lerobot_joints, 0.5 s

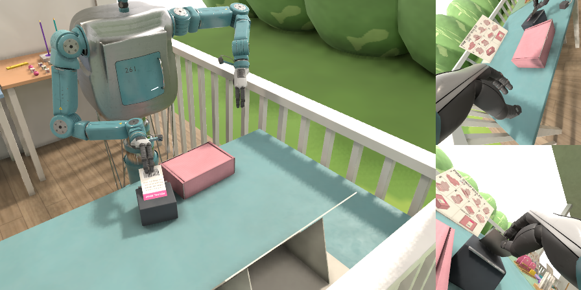R joints 12 20 -44 106 -68 -67 84, 517 -190 890, 74 -27 -62, 58 -21 79, 0, tips 15 42 122, 21 51 124, 3 50 124. L joints 74 87 -84 129 71 -42 13, 398 303 943, -1 0 -100, -82 57 1, 40, tips 15 -19 124, 21 -75 125, 4 -74 125. Torso joints 319. Base. Camera 1444 -595 1628, -67 50 -55, 61 79 -2
{"right_j1.pos": 11.9, "right_j2.pos": 20.4, "right_j3.pos": -44.3, "right_j4.pos": 106.0, "right_j5.pos": -68.3, "right_j6.pos": -66.9, "right_j7.pos": 84.1, "right_grip.pos": 0, "right_thumb_x.pos": 15.3, "right_thumb_y.pos": 41.9, "right_thumb_z.pos": 122.3, "right_index_x.pos": 21.0, "right_index_y.pos": 50.9, "right_index_z.pos": 124.1, "right_middle_x.pos": 3.4, "right_middle_y.pos": 50.3, "right_middle_z.pos": 124.4, "left_j1.pos": 73.6, "left_j2.pos": 86.9, "left_j3.pos": -83.8, "left_j4.pos": 128.9, "left_j5.pos": 70.7, "left_j6.pos": -41.6, "left_j7.pos": 12.8, "left_grip.pos": 42, "left_thumb_x.pos": 15.2, "left_thumb_y.pos": -19.3, "left_thumb_z.pos": 124.2, "left_index_x.pos": 21.2, "left_index_y.pos": -74.5, "left_index_z.pos": 125.2, "left_middle_x.pos": 4.3, "left_middle_y.pos": -73.9, "left_middle_z.pos": 125.2, "t1.pos": 319.1, "forward.pos": 0.0, "left.pos": 0.0, "turn_left.pos": 0.0}

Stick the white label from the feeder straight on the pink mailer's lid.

{"right_j1.pos": 15.0, "right_j2.pos": 20.7, "right_j3.pos": -41.8, "right_j4.pos": 119.0, "right_j5.pos": -59.4, "right_j6.pos": -71.3, "right_j7.pos": 68.6, "right_grip.pos": 0, "right_thumb_x.pos": 19.7, "right_thumb_y.pos": 73.1, "right_thumb_z.pos": 104.6, "right_index_x.pos": 19.3, "right_index_y.pos": 28.7, "right_index_z.pos": 111.0, "right_middle_x.pos": 5.0, "right_middle_y.pos": 36.8, "right_middle_z.pos": 116.0, "left_j1.pos": 73.5, "left_j2.pos": 86.8, "left_j3.pos": -83.8, "left_j4.pos": 128.8, "left_j5.pos": 70.6, "left_j6.pos": -41.5, "left_j7.pos": 12.8, "left_grip.pos": 42, "left_thumb_x.pos": 15.3, "left_thumb_y.pos": -18.9, "left_thumb_z.pos": 124.0, "left_index_x.pos": 21.2, "left_index_y.pos": -74.2, "left_index_z.pos": 125.6, "left_middle_x.pos": 4.3, "left_middle_y.pos": -74.0, "left_middle_z.pos": 125.0, "t1.pos": 319.4, "forward.pos": 0.1, "left.pos": 0.0, "turn_left.pos": 0.0}
